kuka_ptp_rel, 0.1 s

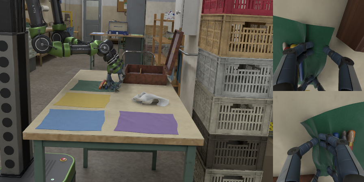R joints -22 2 89 -20 -55 -148, 520 -75 865, 1 0 -100, -100 6 -1, 0, tips 0 -9 143, 12 8 145, -12 8 145. L joints -22 3 89 -20 -56 -149, 521 73 867, 0 0 -100, 100 5 0, 26, tips 0 22 146, 12 -21 147, -12 -22 147. Torso joints 750. Base. Camera 666 -1804 1286, -1 97 -25, 100 2 5

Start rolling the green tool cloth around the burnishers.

R: GRIP(5.0)
L: PTP_REL {A1 -0.01, A2 -0.07, A3 0.09, A4 0.00, A5 -0.02, A6 0.00}
L: GRIP(43.9)
L: SET_thumb({thumb_x 0.0, thumb_y 2.7, thumb_z 0.1})
L: SET_index({index_x 0.0, index_y -2.6, index_z -0.8})
L: SET_middle({middle_x 0.0, middle_y -2.7, middle_z -0.9})
